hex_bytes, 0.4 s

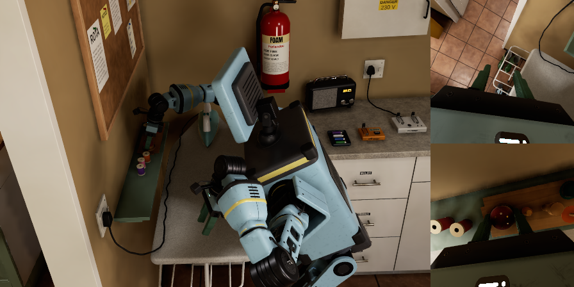R -363 1062 1758, -34 94 1, 0 -1 100, 47. L -89 931 1052, -41 90 -10, -25 0 97, 50. Base. Camera 2095, -3 52 85, 100 6 0

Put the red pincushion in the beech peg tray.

7F77F8811800800800A938008008008008008008CA800800800
